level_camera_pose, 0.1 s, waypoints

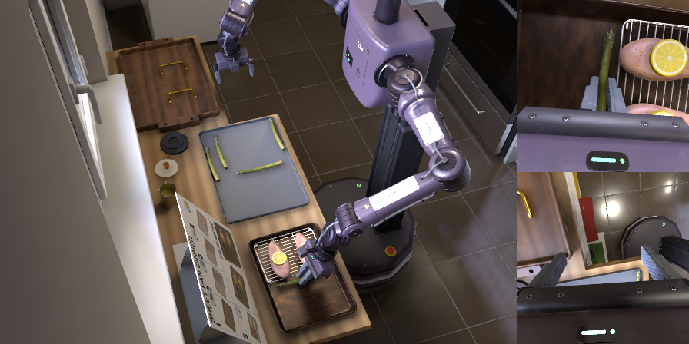R -96 1439 1620, 6 98 17, 97 -9 21, 110. L 118 1565 863, -42 89 -15, -34 0 94, 12. Base. Camera 1592, -1 78 63, 100 1 0
R476860655506598517597491521110 L529891466458589485466500594012 B500500500

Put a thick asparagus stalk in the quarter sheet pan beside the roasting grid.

R476860655506598517597491522110 L530893466458590485466500594017
